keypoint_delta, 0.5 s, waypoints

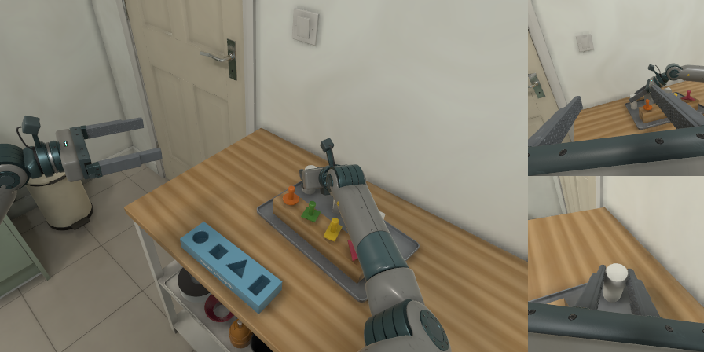R 144 644 774, -16 57 80, 98 0 20, 38. L -254 422 621, 86 8 51, 51 0 -86, 128. Camera 719, 1 65 76, 100 -1 0

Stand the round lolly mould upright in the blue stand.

R487452488498474513475513488 L559516524489460540498592466
